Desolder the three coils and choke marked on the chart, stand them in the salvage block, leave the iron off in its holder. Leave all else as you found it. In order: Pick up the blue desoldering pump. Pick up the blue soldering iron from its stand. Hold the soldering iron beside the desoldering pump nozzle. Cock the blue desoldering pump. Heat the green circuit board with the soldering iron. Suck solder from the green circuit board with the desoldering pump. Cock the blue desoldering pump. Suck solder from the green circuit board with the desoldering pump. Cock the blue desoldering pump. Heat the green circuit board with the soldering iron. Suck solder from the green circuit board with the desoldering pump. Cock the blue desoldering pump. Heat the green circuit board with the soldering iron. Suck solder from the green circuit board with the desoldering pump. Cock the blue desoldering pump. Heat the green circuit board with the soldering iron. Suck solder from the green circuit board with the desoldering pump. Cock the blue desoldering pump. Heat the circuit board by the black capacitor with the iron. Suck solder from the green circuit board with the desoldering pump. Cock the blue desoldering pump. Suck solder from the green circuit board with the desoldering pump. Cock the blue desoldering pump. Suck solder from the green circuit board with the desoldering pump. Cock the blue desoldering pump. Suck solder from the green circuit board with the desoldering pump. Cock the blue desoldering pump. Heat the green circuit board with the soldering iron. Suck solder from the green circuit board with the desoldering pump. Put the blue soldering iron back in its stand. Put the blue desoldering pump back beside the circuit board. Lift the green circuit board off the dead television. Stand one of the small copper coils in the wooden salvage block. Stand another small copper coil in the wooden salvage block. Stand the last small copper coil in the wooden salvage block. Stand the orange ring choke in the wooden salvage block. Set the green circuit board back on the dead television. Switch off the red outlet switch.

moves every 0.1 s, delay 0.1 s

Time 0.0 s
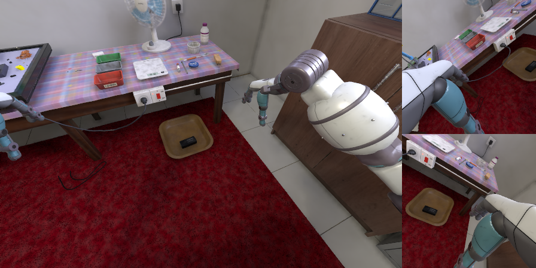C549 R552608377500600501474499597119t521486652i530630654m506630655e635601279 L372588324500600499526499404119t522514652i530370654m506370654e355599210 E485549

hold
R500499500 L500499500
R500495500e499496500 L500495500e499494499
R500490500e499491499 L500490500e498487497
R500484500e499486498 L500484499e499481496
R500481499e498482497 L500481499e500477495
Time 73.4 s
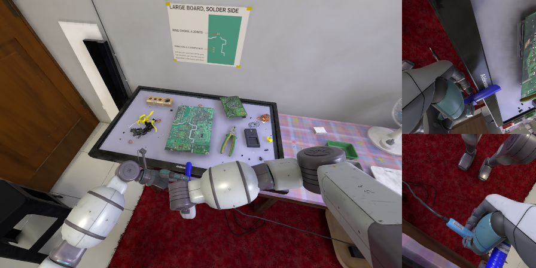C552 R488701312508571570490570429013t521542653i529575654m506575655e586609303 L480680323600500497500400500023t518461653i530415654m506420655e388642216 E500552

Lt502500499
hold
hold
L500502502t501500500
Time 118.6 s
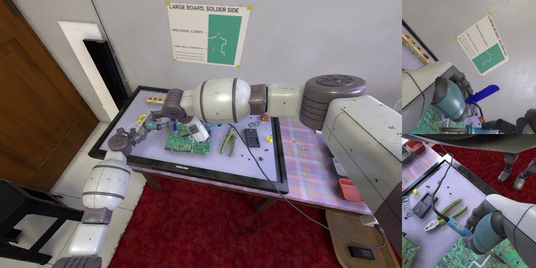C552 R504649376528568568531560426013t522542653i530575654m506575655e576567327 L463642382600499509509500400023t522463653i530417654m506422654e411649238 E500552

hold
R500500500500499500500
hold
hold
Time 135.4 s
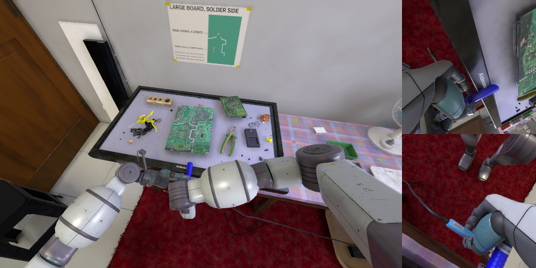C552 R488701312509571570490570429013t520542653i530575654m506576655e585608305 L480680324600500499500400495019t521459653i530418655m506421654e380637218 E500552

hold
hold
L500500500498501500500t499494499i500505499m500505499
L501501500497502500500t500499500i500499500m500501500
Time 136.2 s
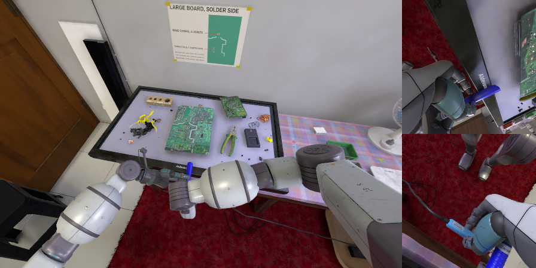C552 R488701312508571570490570430013t520542653i530575654m506576655e586608305 L480680324600500496500400499023t522461653i530416655m506420655e380637221 E500552

Lt500502500i500499500m500497500
Lm500498500
Lt499502500m500499500
Lt500501500
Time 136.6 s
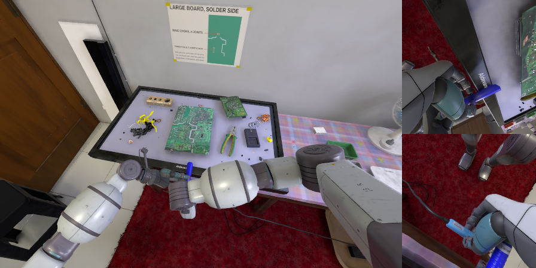C552 R488701312509571570490570429013t520542653i530575654m506576655e585608305 L480680324600500495500400499027t522463653i530414655m505417654e380637221 E500552

Lt500502500i500501500
L500502502i500503499
Lt500502500
Li500502500
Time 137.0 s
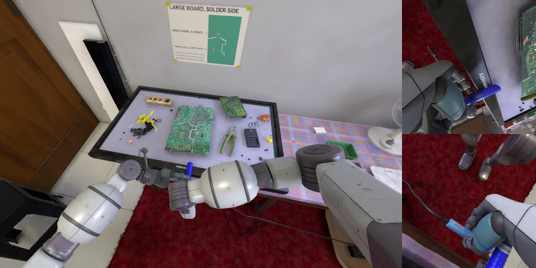C552 R488701312509571570490570429013t520542653i530575654m506576655e585608305 L480680324600500495500400499028t521465653i530416655m505417654e380637221 E500552

hold
hold
L499501501t500498500i500500499m500503500
Lt500497500m500505500
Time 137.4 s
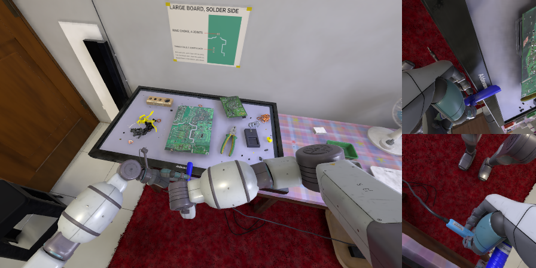C552 R488701312509571570490570429013t520542653i530575654m506576655e585608305 L480680324600500495500400499029t521466653i530416655m505417654e380637221 E500552

L499501501t500497500m500505500
Lt500497500i500499500m500505500
Lt500501500m501500500
Lt500498499i500501500m500501499
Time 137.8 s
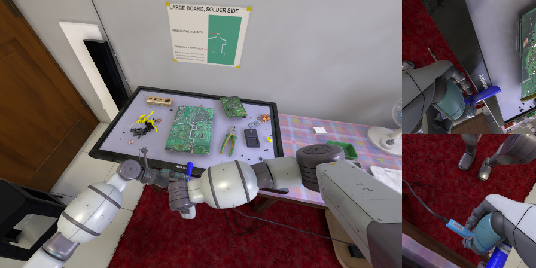C552 R488701312509571570490570429013t520542653i530575654m506576655e585608305 L480680324600500495500400499024t521464653i530416654m505422655e380637221 E500552

hold
R502502505 L500501500
R502502496e502498502 L500501499
R502502486
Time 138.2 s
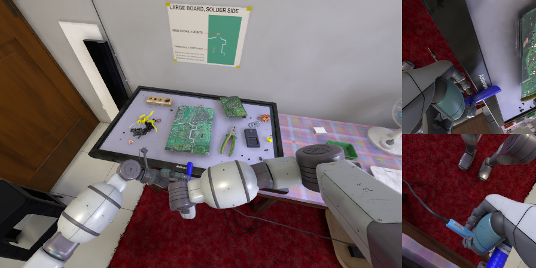C552 R488701311509571570490570429013t520542653i530575654m506576655e585608305 L480680324600500495500400499024t521464652i530417654m505422654e380637221 E500552

R501501477 L500500499
R500500466
R499499460 L500497499
R502493459 L498489500t501498500
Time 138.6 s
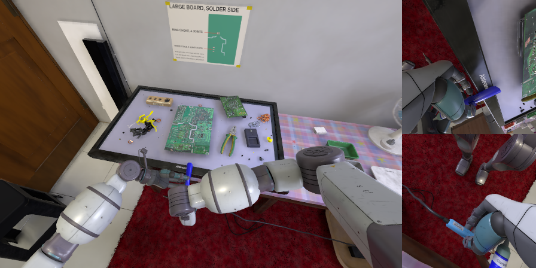C552 R488701301509575566489567426013t520542653i530575654m506576655e586611301 L480680323600500495500400499024t521463652i530417654m505422654e379637220 E500552

R510483464 L496477501
R519470477500499498500 L494468502501500500500i500501500
R526461493500498496500 L493465505503500500500
R529454506500498494500 L491468509507500500500
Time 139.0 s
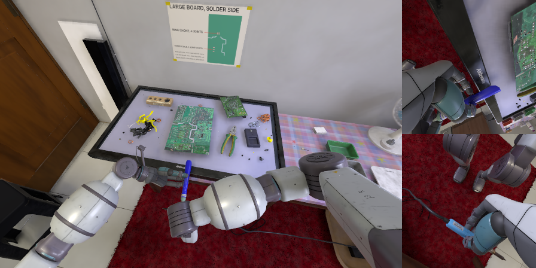C552 R493693288510575566491566426013t520542653i530575654m506576655e591609301 L478671323600500496500400498023t522463653i530417654m505422654e375634220 E500552

R530452512499498494500e520467515 L489471514513499500500t500498500
R529451514499498494500 L489474516518499500500
R530451515500498493500 L489474518521499500500m501502500
R529452514500498493500 L489475519521498500500i500502500
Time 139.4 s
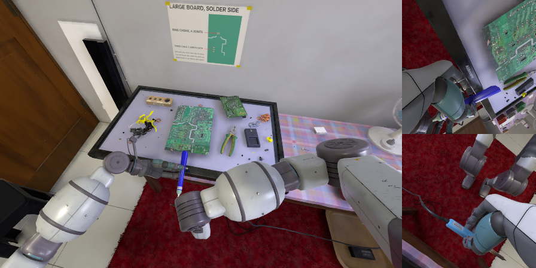C552 R505674292513575565498566425013t520542653i530575654m506576655e600596306 L474659329600502497501402479023t521463653i530417654m505422654e372632219 E500552

R529454516500498493500 L489475519520498500500
R525458522500498493500 L488476519520498500500t500497499m500503499
R519464529500498493500 L489476520520498500500
R512472539500498494500 L490478522520498499500
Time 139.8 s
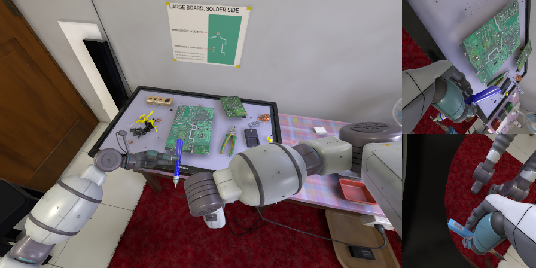C552 R516656299517574565506565425013t520542653i530575654m506576655e607583309 L469649337600503499503412452023t521463653i530417655m506422655e372632217 E500552

R505481548501499495500 L491481524520498499500
R501487555501499495500e495475513 L493485527521498500500
R499490558500498495500 L495487529521498500500
R498489559500498495500 L497490532520498500500
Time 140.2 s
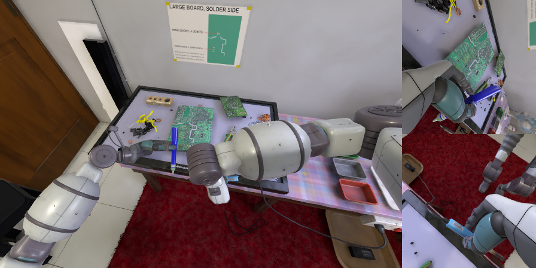C552 R518649319520572566512565425013t520542653i530575654m506576655e607573314 L466642347600503502504430429023t522463653i530417655m506422655e376634219 E500552

R497490557500498496500 L498493533520498500500
R497490557501498496500 L499495534520498500500
R498490558501498496500 L499496534520498500500
R498490558501498496500e484484512 L499495535520497500500
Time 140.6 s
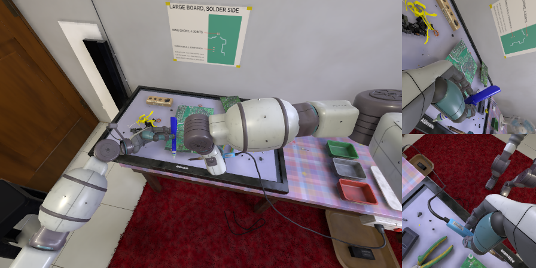C552 R518645339523572566517564425013t521542653i530575654m506576655e603568317 L465639359600503504505449414023t522463653i530417655m506422655e382638223 E500552

R498490558501498496500e481484513 L498495535520497500500
R496492555500498496500e480488512 L499495535520498500500
R493496551500498496500e477492512 L499496535520498500500
R488502542e474496511 L499496533520498500500
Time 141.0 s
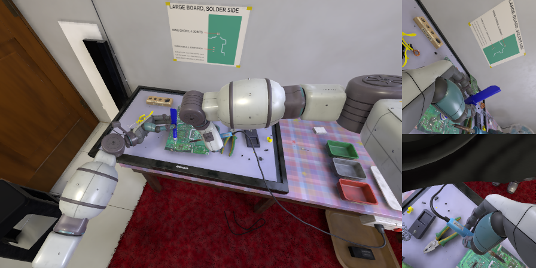C552 R517641365526571566523562425012t521542653i530575654m506575655e594562323 L465637375600502507507479403023t522463653i530417655m506423655e397645234 E500552

R483509530 L499501528517498500500
R478514521 L499507520512498500500
R475518516501499500500 L500515510506499500500
R479516512 L500516504502499500500
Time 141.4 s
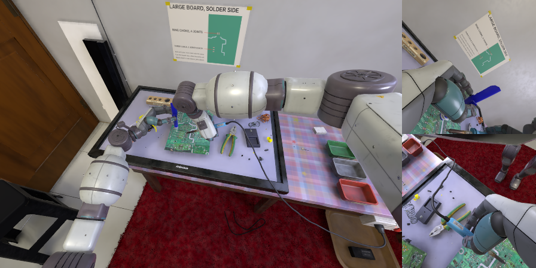C552 R509645377527570566524561425012t522542653i530575654m506575655e582564326 L464638385600500509509499400023t522463653i530417655m506423655e409648241 E500552

R489509506 L500510501
hold
hold
hold
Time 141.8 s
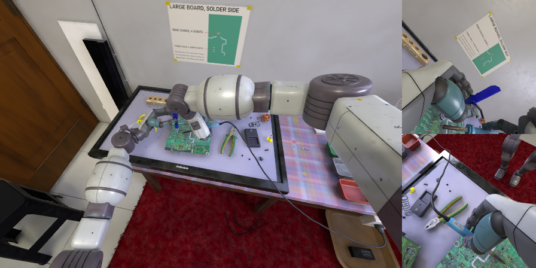C552 R506648380527570566525562425012t522542653i530575654m506575655e579566327 L464642386600500509509500400023t522463653i530417655m506423655e410648241 E500552

R499499500
hold
R499499500t501529489i499481493m501490496 L500499499
R499499500
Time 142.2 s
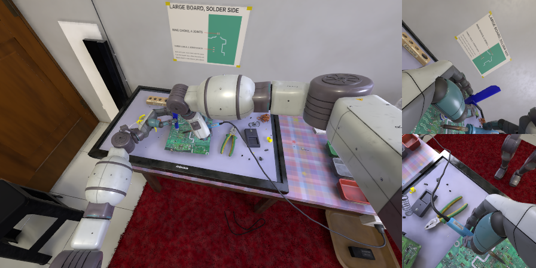C552 R505648380526570567525562425012t522542653i530575654m506575655e579566327 L464642386600500509509500400023t522463653i530417655m506423655e410648241 E500552

L499499499
hold
hold
hold
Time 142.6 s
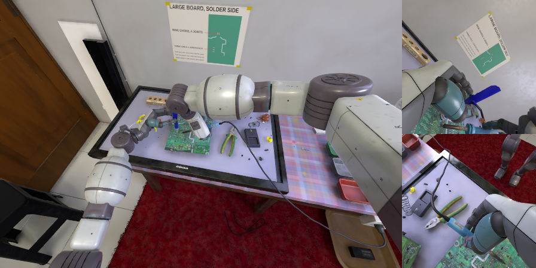C552 R505648380526570567525562425013t521542653i530575654m506575655e579566327 L464642385600500509509500400023t522463653i530417655m506423655e410648241 E500552

hold
R496503504500499500500 L501500500500500499500
R492506507500498500500 L501501500500500498500
R492506506 L501502501500500498500
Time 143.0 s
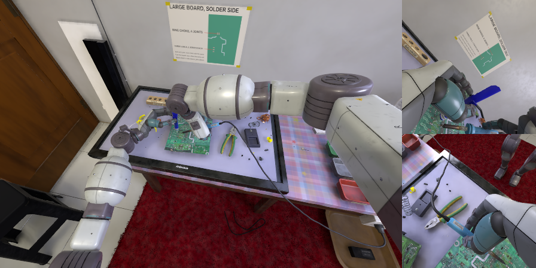C552 R505648380526570567525562426013t521542653i530575654m506575655e578566327 L464642386600500509509500400023t522463653i530417655m506423655e410648241 E500552

R496504502 L500502501500500498500
R499503500 L501502500501500498500
R500503499 L501502500501500498500
R500502500
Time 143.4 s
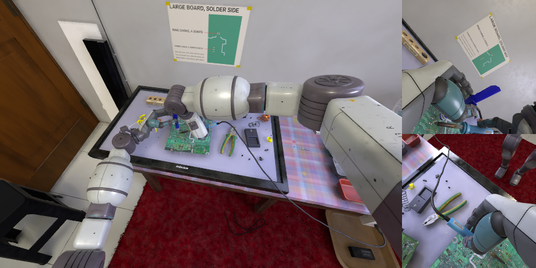C552 R503651382526570567526562426013t521542653i530575654m506575655e576567327 L465643386600496509509501400023t522463653i530417655m506423655e413649241 E500552

hold
hold
hold
hold
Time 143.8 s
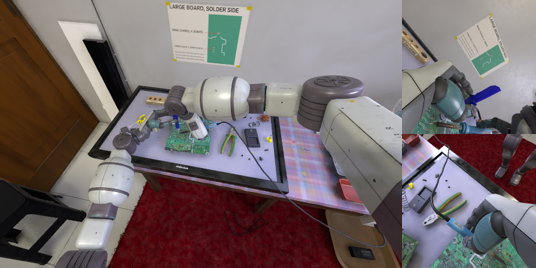C552 R503651382525570567526562426013t521542653i530575654m506575655e576567327 L465643386599496509509501400023t522463653i530417655m506423655e413649241 E500552

hold
Rt500529489
R501501500
hold
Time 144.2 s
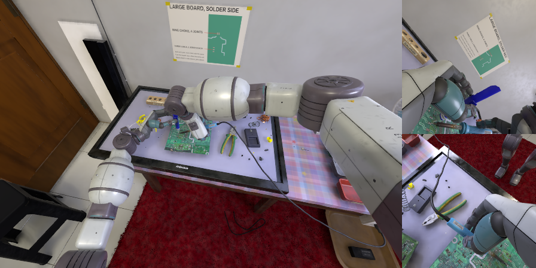C552 R503651382525570567526562426013t521542653i530575654m506575655e576567327 L465643386599496509509501400023t522463653i530417655m506423655e413649241 E500552

hold
hold
hold
hold
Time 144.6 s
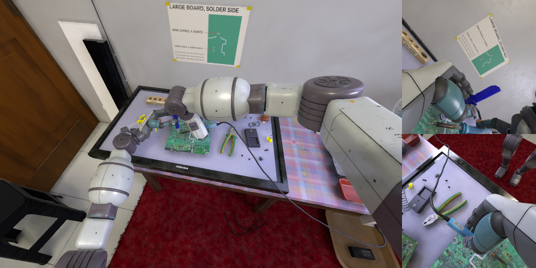C552 R503651382525570567526562426013t521542653i529575654m506575655e576567327 L465643386599496509509501400023t522463653i530417655m506423655e413649242 E500552

hold
hold
hold
hold
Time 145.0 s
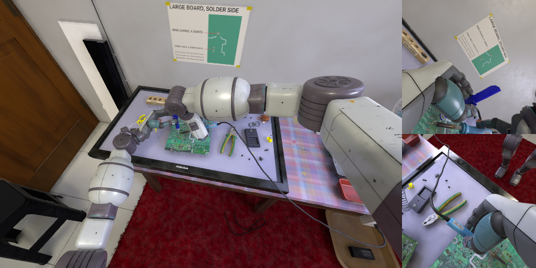C552 R503651382525570567526562426013t521542653i529575654m506575655e576567327 L465643386599496509509501400023t522463653i530417655m506423655e413649242 E500552

hold
L500501500
hold
Rt499529488m500491496
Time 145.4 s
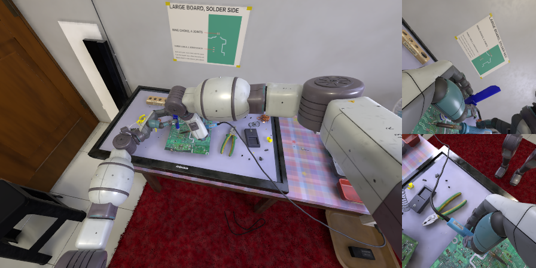C552 R503651382525570567526562426013t521542653i529575654m506575655e576567327 L465643386599496509509501400023t522463653i530417655m506423655e413649242 E500552

hold
hold
hold
hold
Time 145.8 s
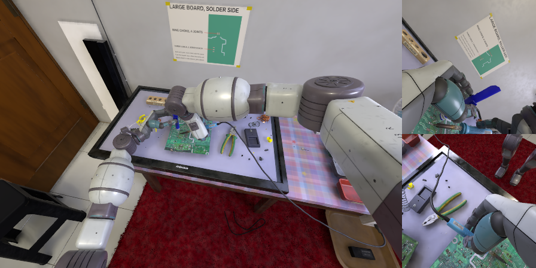C552 R503651382525570567526562426013t521542653i529575654m506575655e576567327 L465643386599496509509501400023t522463653i530417655m506423655e413649242 E500552

hold
hold
hold
hold
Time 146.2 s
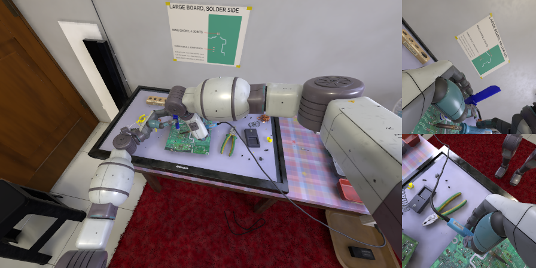C552 R503651382525570567526562426013t521542653i529575654m506575655e576567327 L465643386599496509509501400023t522463653i530417655m506423655e413649242 E500552

hold
L500501500
hold
hold
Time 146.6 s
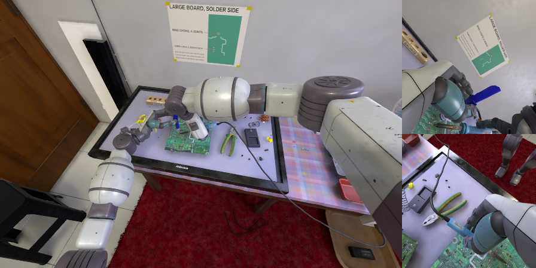C552 R503651382525570567526562426013t521542653i529575654m506575655e576567327 L465643386599496509509501400023t522463653i530417655m506423655e413649242 E500552

hold
hold
hold
hold
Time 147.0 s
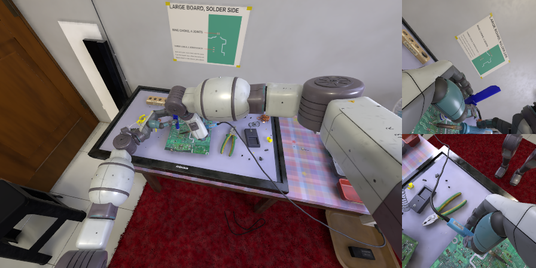C552 R503651382525570567526562426013t521542653i529575654m506575655e576567327 L465643386599496509509501400023t522463653i530417655m506423655e414649242 E500552

hold
R504498499 L500503499
R508497498 L501506499
R507497499
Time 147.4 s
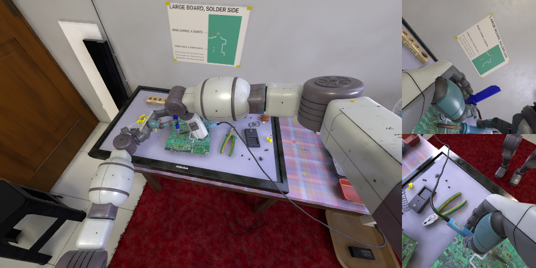C552 R504651381525570567526562426013t520542653i529575654m506576655e577567327 L465644386599496509509501400023t522463653i530417655m506423655e414649241 E500552

hold
hold
hold
hold
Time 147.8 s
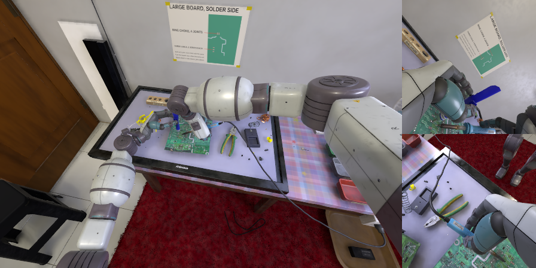C552 R505651381525570567526562426013t520542653i529575654m506576655e578567327 L465645386599496509509501400023t522463653i530417655m506423655e414649241 E500552

hold
hold
hold
Lt500494499i500505499
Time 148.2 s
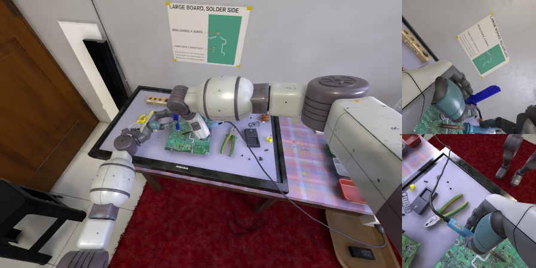C552 R505651381525570567526562426013t520542653i529575654m506576655e578567327 L465645386599496509509501400023t522463653i530417655m506423655e414649241 E500552

Lt500489498i499508498m500504499
Lt500486496i499509497m500505498
Lm500506498
Li500507498m500507498
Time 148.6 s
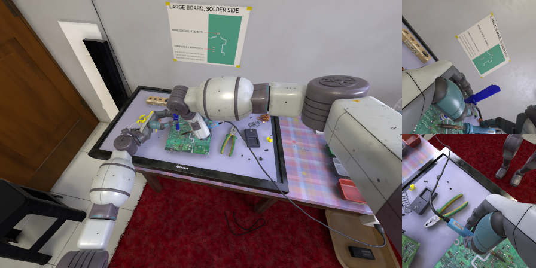C552 R505651381525570567526562426013t520542653i529575654m506576655e578567327 L465645386599496509509501400019t521461652i529420654m506423655e414649241 E500552

hold
Lt500488497
R502497499 L501496500
R506493498 L501489500
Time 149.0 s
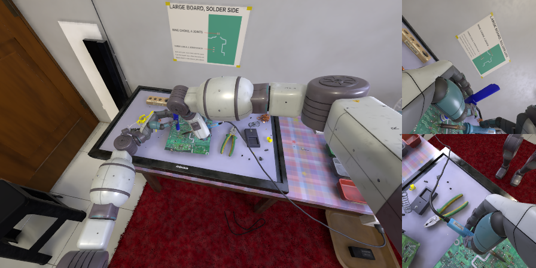C552 R505651381525570567526562426013t520542653i529575654m506576655e578567327 L465645386599496509509501400018t521461652i530420653m505423655e414649241 E500552

R509488498 L500483500
R510487497 L500480499
R508490498 L500484499
R504495498
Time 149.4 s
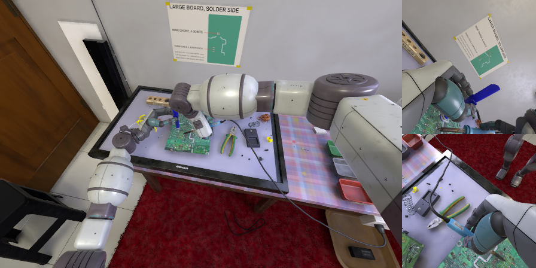C552 R508646380525570567526562426013t520542653i529575654m506576655e583564326 L465638385599496509509501400018t521461653i530421653m505423655e412648241 E500552

hold
hold
hold
R514489490 L492495490498500499500
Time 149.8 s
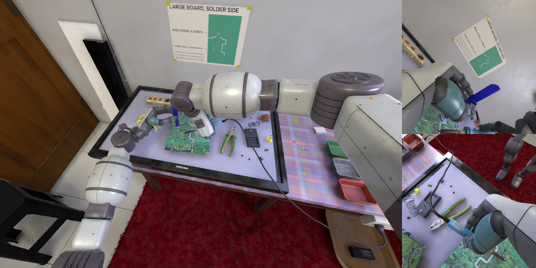C552 R509645380525570567526562426013t520542653i529575654m506576655e583564326 L465637385599496509509501400018t521461653i530421653m505423655e412648241 E500552

R526479479e534485492 L485491480496500499500
R527480465500500502500e539487489 L485492472492501500500
R515491456500501504500e532497488 L492497470487501500500
R506503450500502504500e525508488 L495503470484501499500
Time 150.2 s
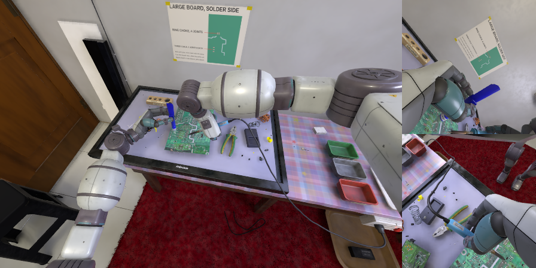C552 R517640370524570567525563426013t519542653i529575654m506577655e596561323 L460635378600496509509493401018t521461653i530421653m505423655e401647232 E500552

R501508448500503504500e519511489 L497504471483502499500
R499510445499503505500e517513489 L498504471482502499500
R499509445499503505500 L498503470482502500500
R500509445500503505500 L498504468482502500500
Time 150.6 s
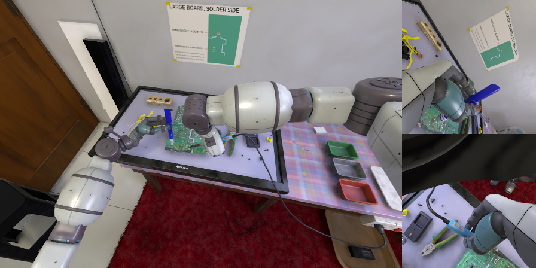C552 R517643349521571567518564425013t519542652i529575654m506577655e603566318 L459636365600497509507468405018t521461653i530421653m505423655e387641222 E500552

R499509445500503505500 L497503470483502499500
R499510445500503505500 L498504470482502499500
R499510445499502505500 L499505470482502499500
R499510445500502506500e509516489 L498504471482502500500
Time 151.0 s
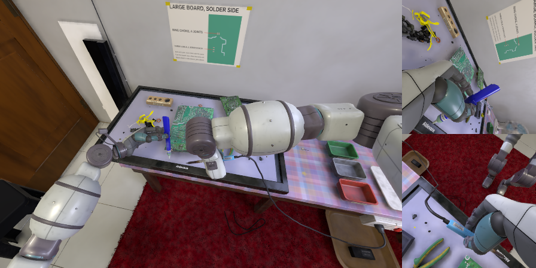C552 R517647327519572566511566425013t519542652i529575654m506577655e608573313 L458638353600498508505446416018t521461653i530421653m505423655e375634214 E500552

R499510445500502506500 L499506471482502500500
R498511447500503505500 L500507472483502500500
R496513450499503505500 L502510472483502499500
R489519457499502505500 L504513473483502499500
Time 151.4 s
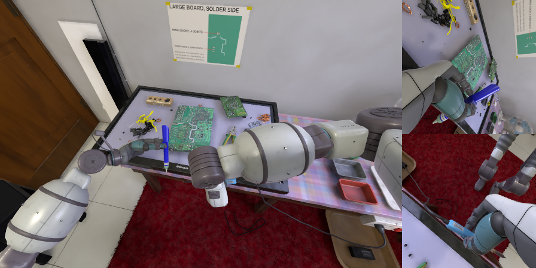C552 R516650308516573566504567426013t519542652i529575654m506577655e609578310 L458640343600499507504429430018t521461653i530421653m505423655e368629211 E500552

R483526464499502504500 L507518472482502500500
R476534471500502504500 L510522472482502500500
R471538477500502504500t503528489 L511525473482502500500
R469540479500501504500 L513527474482502499500
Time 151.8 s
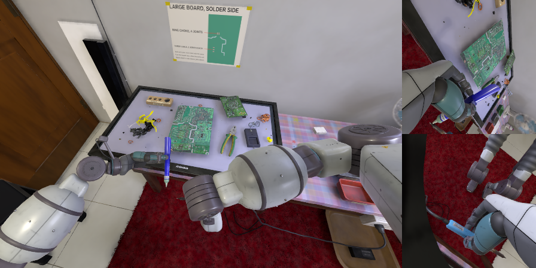C552 R508663291514574566497567425013t518542652i529575654m506577655e601594306 L461648330600500505502412452018t521461653i530421653m505423655e364624206 E500552

R469540480500501504500 L514528475482502500500
R469541480500502504500 L515528475482502500500t499488497i500506499m501507497
R470541481500502505500e475528489 L515528476483502500500
R475542485 L516528478484502500500
